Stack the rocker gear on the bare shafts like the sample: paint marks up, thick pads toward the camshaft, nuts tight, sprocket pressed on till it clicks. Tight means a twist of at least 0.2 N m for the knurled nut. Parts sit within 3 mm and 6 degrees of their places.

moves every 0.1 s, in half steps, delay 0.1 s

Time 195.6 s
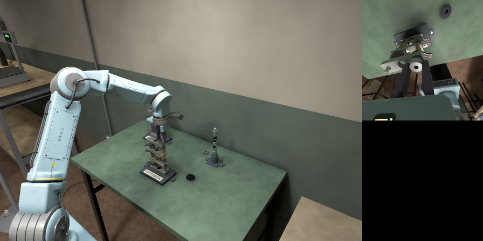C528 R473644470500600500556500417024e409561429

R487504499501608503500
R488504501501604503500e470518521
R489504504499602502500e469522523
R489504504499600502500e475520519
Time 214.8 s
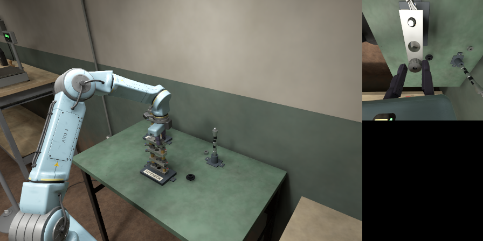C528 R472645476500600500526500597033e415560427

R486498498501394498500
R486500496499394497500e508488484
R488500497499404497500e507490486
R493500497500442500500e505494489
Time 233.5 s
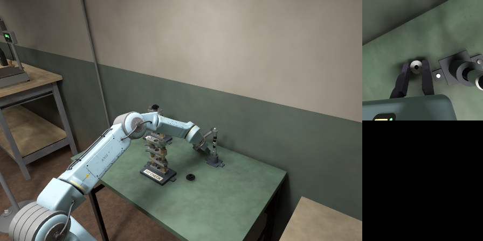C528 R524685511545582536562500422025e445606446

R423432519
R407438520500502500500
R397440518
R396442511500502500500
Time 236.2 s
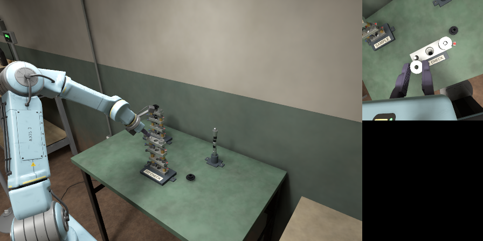C528 R457639479547582533558501418025e382552417

R507498510
R507498508
R506500507
R507502508
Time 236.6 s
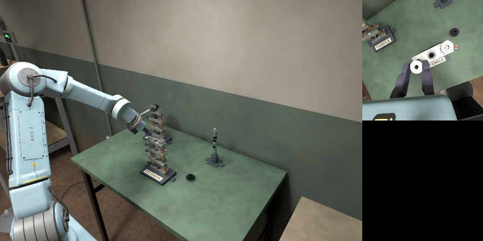C528 R459639481547582533558501418025e383553419

R507502510
R506504507
R503508504
R502510501
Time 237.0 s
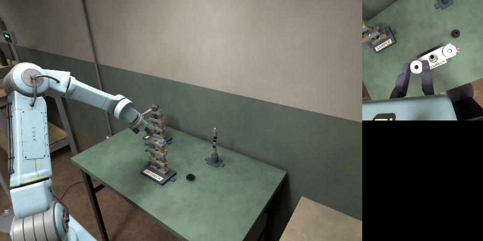C528 R460640482547582533558501418025e384554420

R500510500
R500510500
R500510500
R500510500
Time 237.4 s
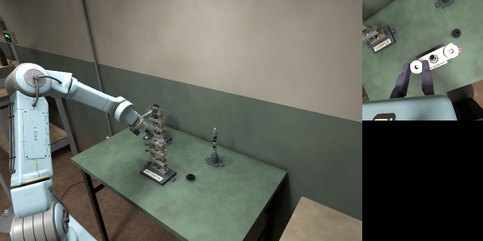C528 R460642482547582533558501418025e385555421

R498508499
hold
hold
R501502498500498500510
R504500497496490503508
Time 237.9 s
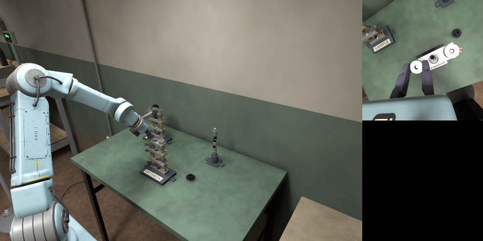C528 R460643482547582534558500419026e385554421

R506500501486468511500e554484483
R506500505476446522500e570488491
R504500506468432527500e570502506
R500502509462424524500
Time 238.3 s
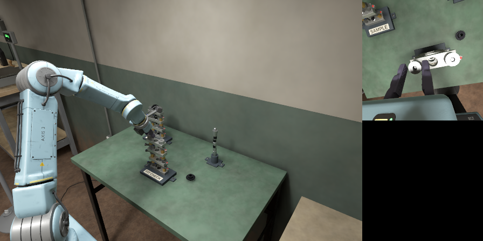C528 R461643483523592532583499444033e398553420

R500504509456420519500
R501504507449416514500
R500504509453410507500
R499502511472402498500
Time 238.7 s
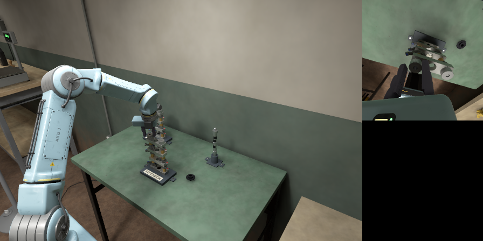C528 R461644485500600504600500504033e409560428

R497500512491394496500
R492498512499392497500
R490500511498392499500
R489500508499390497500
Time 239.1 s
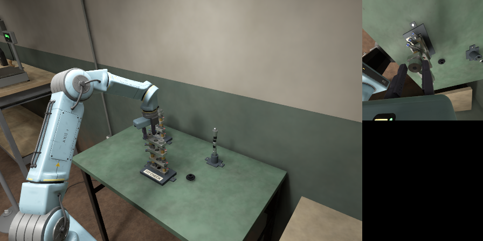C528 R460644487500600500565500576033e414561428

R488500507501390498500
R485500504501390498500
R487500500501390498500
R486500498500390500500
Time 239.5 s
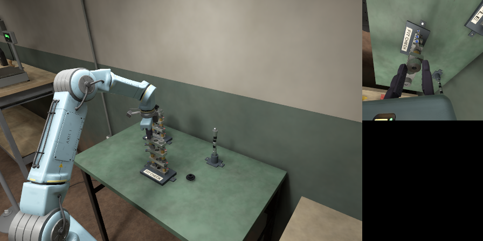C528 R457644488500600500487500599033e418559425

R486500496499392497500
R488500492499392497500
R488500488501390498500
R493500490500418500500
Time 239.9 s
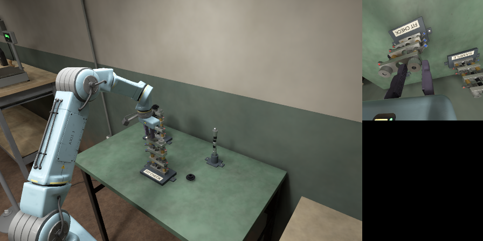C528 R454644487500600500418500557033e422557420

R497500496500464500500
hold
hold
R501500498500502500467
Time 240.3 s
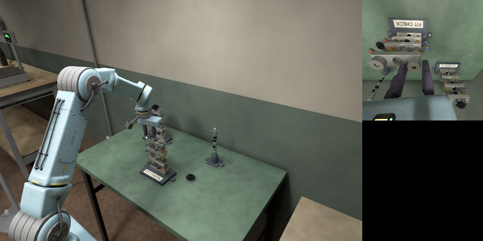C528 R454644486500600500410500543033e423556420

R503500499500504500500
R505502498500514500500
R505502504500552500500
R506502507500590500500
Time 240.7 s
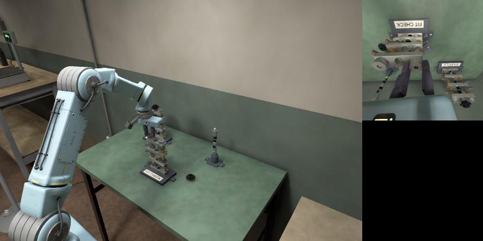C528 R455644486500600500419500559025e422557420

R507502508501608503500
R510502507501612503500
R511502505501614503500
R512502503501612503500
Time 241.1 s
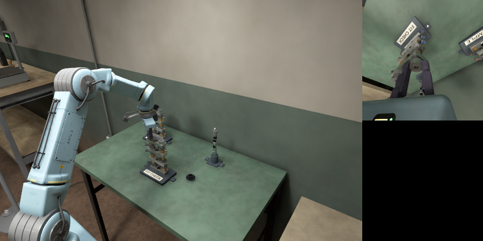C528 R457644487500600500488500599025e417559424

R512502499501612503500
R510502498501612503500
R509502495499614502500
R507502494499612502500
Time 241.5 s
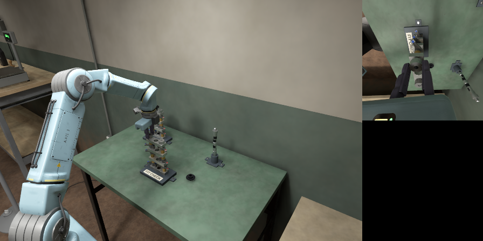C528 R460644486500600500567500574025e413560428

R506502492502612501500
R504502491502612501500
R502502490501610503500
R500502491501612503500
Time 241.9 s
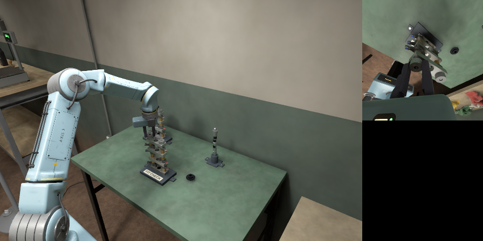C528 R460644484500600500600500499024e408561430

R497502492499612502500
R494502493499610502500
R494502493502606501500
R491502496502608501500
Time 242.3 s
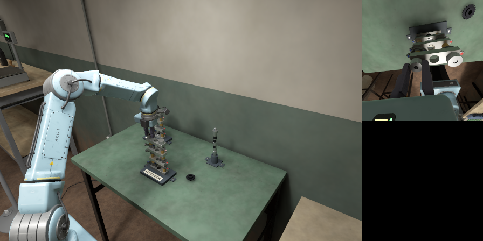C528 R459644482500600500567500426024e402563432

R490502498501606503500
R489502499501604503500
R490504502502604501500
R489504504502602501500e470518517
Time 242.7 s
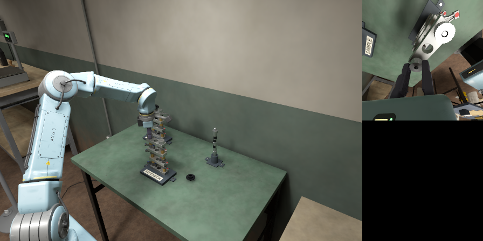C528 R457644481500600500494500400024e396565434

R491504505501602503500e471520520
R492504507499602502500
R494504508500598500500
R494504508500596500500e478526518
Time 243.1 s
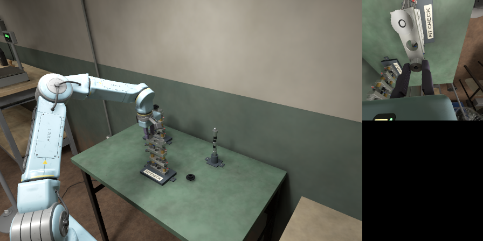C528 R455644482500600500426500432024e391569437

R495504511499598502500e476534524
R497504512499598502500e477538527
R499504511499596502500e472552536
R501504512499594502500e477556535
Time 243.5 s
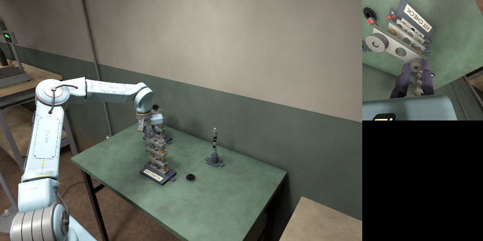C528 R454644484500600500400500499024e385577443

R502504510499588502500e489538524
R503504508500554500500
R501504503500518500500
hold
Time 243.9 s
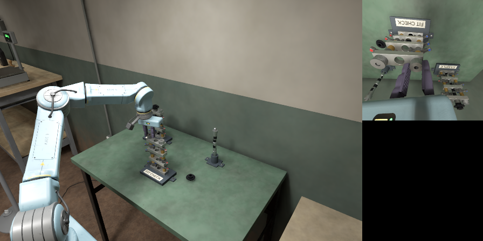C528 R455644485501600500409501541024e384582446

hold
R497504501499496502510
R495502502499486502509
R495500496500454500500
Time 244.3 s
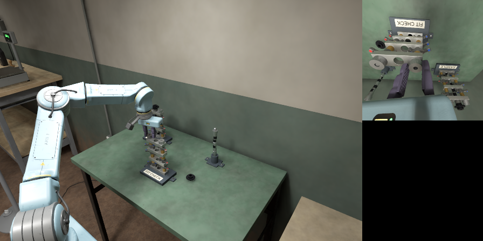C528 R454644486500600500407500537034e384582446

R498500490501424498500
R499500488501410498500e510466478
R501500489501408498500e516460475
R504498486501408498500e512474484
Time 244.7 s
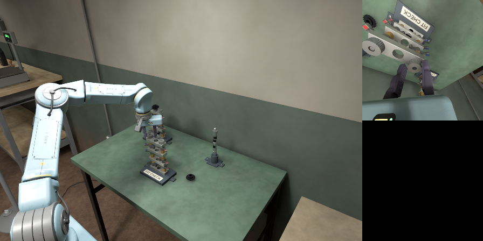C528 R454644483500600500403500475034e385576442

R505500489500404500500e509484491
R509500491500404500500
R511500492501402498500
R510500493501402498500
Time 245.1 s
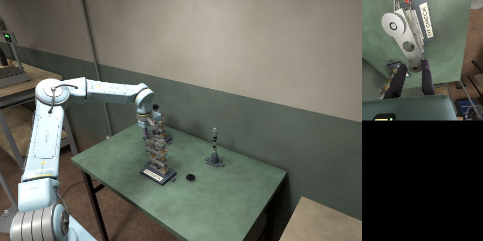C528 R455644481500600500444500417034e388573440

R511498494501404498500
R514500498501404498500
R513500500501402498500
R513500501499402497500
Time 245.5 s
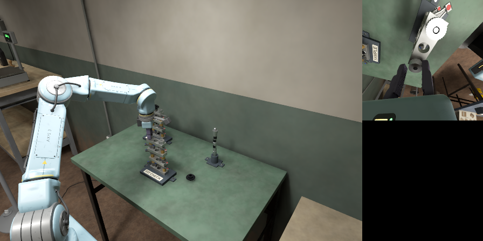C528 R458644481500600500514500401034e392570439

R511500505499398497500
R509500509500396500500
R511498510500396500500e522496495
R510498511501394498500e519498498
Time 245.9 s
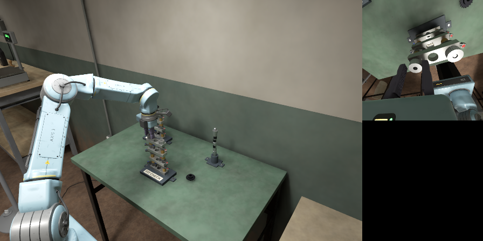C528 R460644482500600500580500440034e397568437

R506500511501394498500
R503500512501394498500
R500500513501394498500
R496500514499394497500
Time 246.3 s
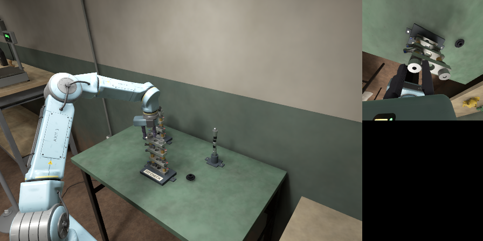C528 R461644485500600501599500517034e401567436

R494500513498394499500
R491500514500394500500
R491500509501396498500
R488498507501396498500
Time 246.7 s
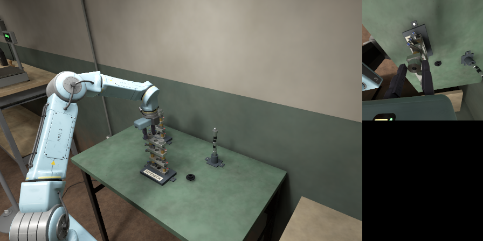C528 R460644487500600500557500582034e405565434

R485500504499394497500
R486500502499394497500
R487500500501394498500
R488498497500396500500
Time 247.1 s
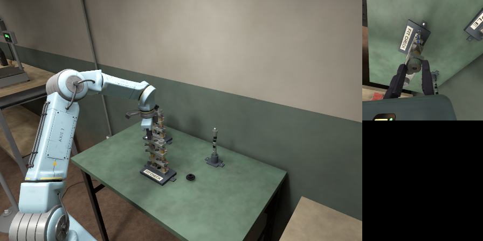C528 R457645488500600500480500598034e408562430

R488498492499394497500
R488500492501410498500
R493500497500452500500
hold
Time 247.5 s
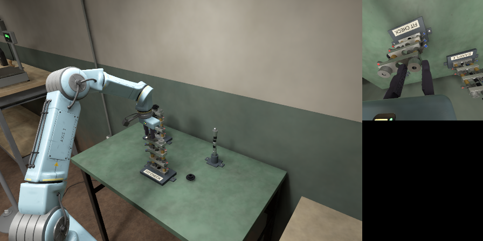C528 R455644487500600500427500568034e410559427

hold
R500500500500500500500
hold
hold
R501500498500504500467
